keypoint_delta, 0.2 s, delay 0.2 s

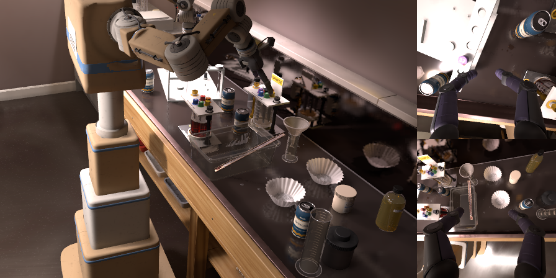R 214 573 1366, 44 82 36, 39 18 -90, 84, tips 0 -51 146, 0 50 146. L -29 817 2164, 13 99 10, 63 0 -78, 34, tips 0 25 146, 0 -25 147. Base. Camera 1059, 3 50 86, 100 -7 0

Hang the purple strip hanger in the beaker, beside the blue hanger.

R500500500498499505501501497t500500500i500500500 L475513554512499507501499509t500501500i500500500
